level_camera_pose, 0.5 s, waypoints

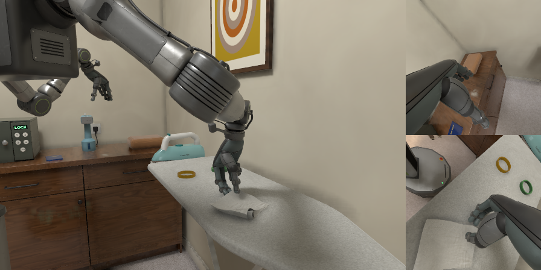R 87 294 808, 24 88 -41, -46 47 75, 27, tips 18 33 148, 28 78 149, 8 78 149, -12 48 77, -26 47 69. L -561 10 1509, 0 100 0, -36 0 -93, 114, tips 18 13 147, 25 -124 148, 5 -124 149, -15 -125 145, -33 -123 122. Camera 1205, 0 15 99, 100 1 0
R522574452524588459454547575027t500500500i500500500m500500500r500500500l500500500 L360502627500600500464500407114t500500500i500500500m500500500r500500500l500500500

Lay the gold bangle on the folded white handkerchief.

R497564491510598481455521587027r500500502l500500502
